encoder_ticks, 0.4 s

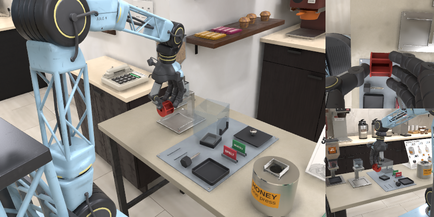R joints 9 0 17 112 9 65 14, 550 108 199, 2 15 -99, 99 -16 0, 39, tips 0 -30 175, 30 25 177, 0 32 179, -30 26 177. Torso joints 254. Base. Camera -205 -549 697, 66 59 -47, 64 -77 -6
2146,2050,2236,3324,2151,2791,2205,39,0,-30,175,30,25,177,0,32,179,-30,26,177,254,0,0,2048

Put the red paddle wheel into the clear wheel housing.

2091,2145,2270,3134,2069,2895,2328,25,0,-26,175,30,24,177,0,25,178,-30,27,177,254,0,0,2048
